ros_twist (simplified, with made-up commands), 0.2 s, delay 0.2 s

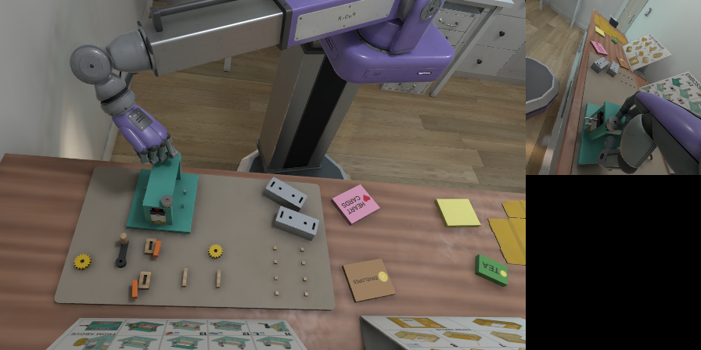R 276 -615 110, 0 -1 -100, 67 75 -1, 14, tips 17 25 104, 17 71 105, 6 36 87, -9 31 78, -18 32 70. Base. Camera 785 -606 766, -53 28 -81, 23 96 18

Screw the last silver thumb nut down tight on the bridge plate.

twist: {linear: {x: 0.001, y: -0.002, z: -0.003}, angular: {x: -0.02, y: -0.01, z: 0.09}}
gripper: {position: 0.013}
thumb: {thumb_x: 0.000, thumb_y: 0.000, thumb_z: 0.000}
index: {index_x: 0.000, index_y: 0.000, index_z: 0.000}
middle: {middle_x: 0.000, middle_y: 0.000, middle_z: 0.000}
ring: {ring_x: 0.000, ring_y: 0.000, ring_z: 0.000}
little: {little_x: 0.000, little_y: 0.000, little_z: 0.000}
cmd_vel: {linear: {x: 0.000, y: 0.000}, angular: {z: 0.00}}
